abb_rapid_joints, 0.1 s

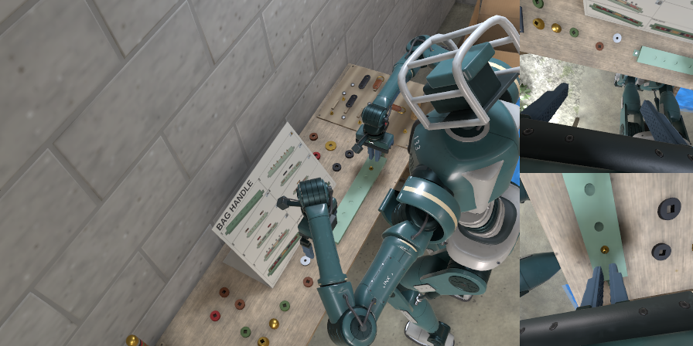R joints 66 35 -88 125 -113 91 -1, 313 -90 51, 0 1 -100, 100 0 0, 10. L joints 118 91 -84 136 -65 113 -130, 250 344 293, 0 0 -100, 0 -100 0, 110. Torso joints 360. Base. Camera -143 828 1493, 44 -39 -81, -83 -53 -19
T_ROB_R: MoveAbsJ [65.8,35.3,-88.1,125.4,-113.2,91.0,-0.7], vmax, fine, tool0;
T_ROB_R: g_MoveTo 10.5;
T_ROB_L: MoveAbsJ [117.9,91.5,-84.1,135.8,-64.8,113.3,-130.3], vmax, fine, tool0;
T_ROB_L: g_MoveTo 110.0;
Set_torso [360.2];
Set_base [0.0,0.0,0.0];

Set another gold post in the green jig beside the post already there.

T_ROB_R: MoveAbsJ [65.6,44.0,-87.7,130.3,-112.9,89.6,-4.3], vmax, fine, tool0;
T_ROB_L: MoveAbsJ [117.9,91.5,-84.1,135.9,-64.8,113.3,-130.3], vmax, fine, tool0;
Set_base [-0.1,0.0,0.0];
